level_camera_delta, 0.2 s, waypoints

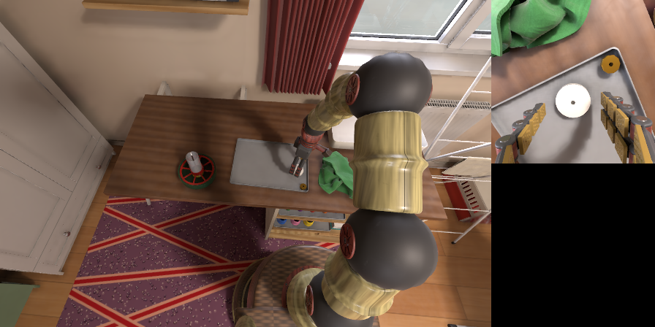R 237 868 499, 0 100 0, -52 0 -86, 80. Camera 930, 0 86 50, 100 0 0

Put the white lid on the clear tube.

R500527501
